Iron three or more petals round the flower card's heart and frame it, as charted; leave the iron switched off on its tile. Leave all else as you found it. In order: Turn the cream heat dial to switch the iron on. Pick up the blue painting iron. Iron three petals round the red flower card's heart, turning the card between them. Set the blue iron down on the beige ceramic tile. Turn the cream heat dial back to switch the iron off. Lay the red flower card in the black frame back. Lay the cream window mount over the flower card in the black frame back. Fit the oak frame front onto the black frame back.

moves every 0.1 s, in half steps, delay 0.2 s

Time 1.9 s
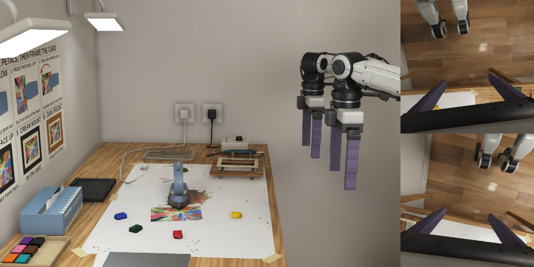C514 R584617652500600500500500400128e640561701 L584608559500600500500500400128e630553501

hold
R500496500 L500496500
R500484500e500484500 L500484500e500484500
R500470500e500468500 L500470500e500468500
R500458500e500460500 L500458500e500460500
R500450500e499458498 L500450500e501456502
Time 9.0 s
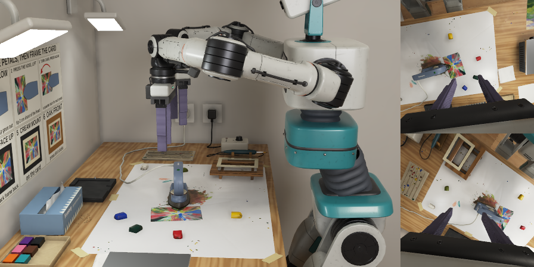C514 R482605683500600501544501410086e527538740 L477606603500600500491500400048e515537536

R507564403498442501491e459532433 L522602445500500500473e525544457
R505556417500450500500e468530440 L521592450
R506542435500460500500e477522449 L517576456
R501524461498476501500 L512550471500498500500
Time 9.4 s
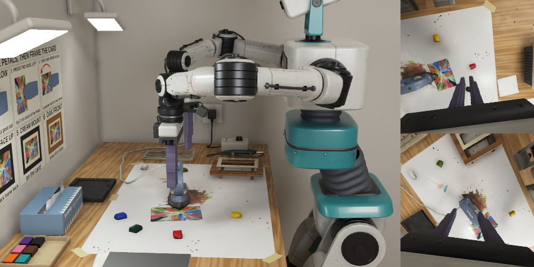C514 R484620662500600501579500439064e518544725 L482629590500600500492500400000e520546526

R500512484498490501500 L508528485
R500502496
L502502499
hold
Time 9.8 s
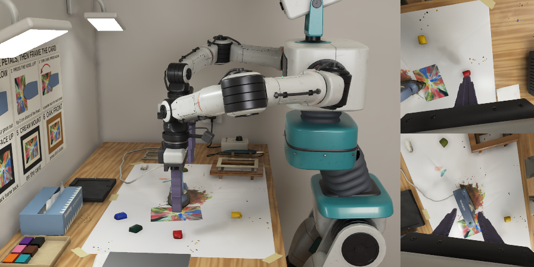C514 R484625654500600500588500453064e517546721 L485639585500600500492500400000e522550523

hold
R496510493
R492524486
R491552484
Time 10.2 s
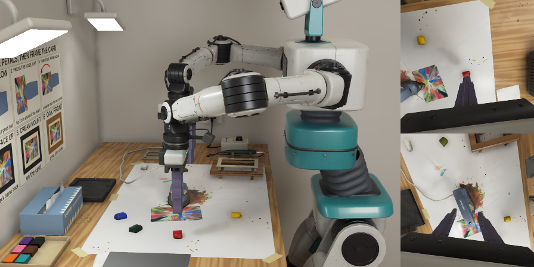C514 R484625654500600500588500452064e516547720 L485639585500600500492500400000e522550523

R492578486
R496586493
R499578498e498538488
R500558500e499524494 Le498498501
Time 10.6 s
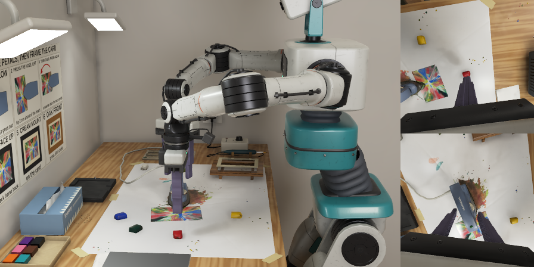C514 R482640651500600500588500452064e515556716 L485639585500600500492500400000e522550523

R500536500
R500518500
R500504500500498500480
hold
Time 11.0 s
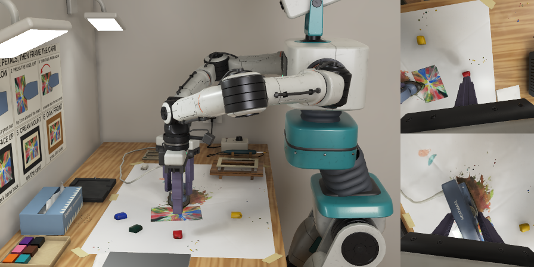C514 R482649651500600500588500452064e515560715 L485639585500600500492500400000e522549523

R500500500500500500500
hold
hold
hold
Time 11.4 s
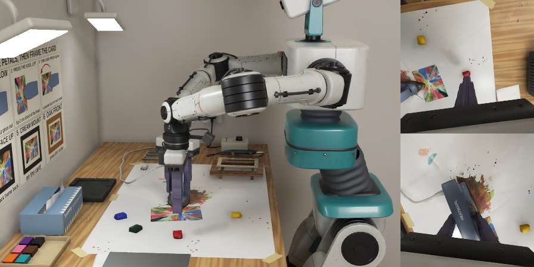C514 R482650651500600500588500453051e515560715 L485639585500600500492500400000e522549523

hold
R500500500500492500500
R500500500500482500500
R500500500500470500500
R500500500500460500500
R500500500500452500500
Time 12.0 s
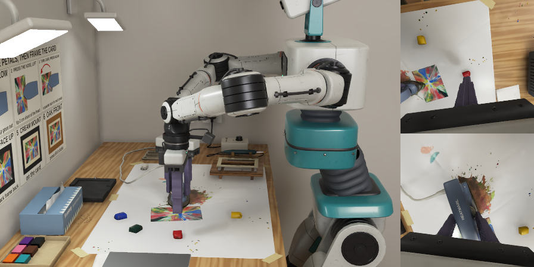C514 R482650651500600500592500462051e515560715 L485639585500600500492500400000e522549523

R500500500500450500500
R498500501500448500500e500494500
R498500501500448500500
R498500501500448500500
